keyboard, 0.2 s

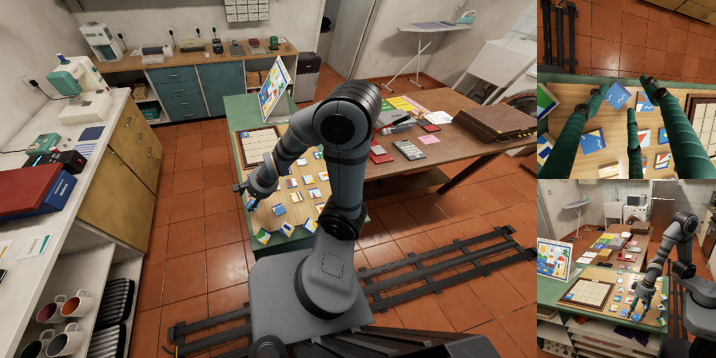R -78 643 390, -34 93 18, -83 -38 41, 70. Base. Head -10 52. Camera 697, 0 79 61, 100 0 0

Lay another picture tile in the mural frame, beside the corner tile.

> a1 f11 s3 e1
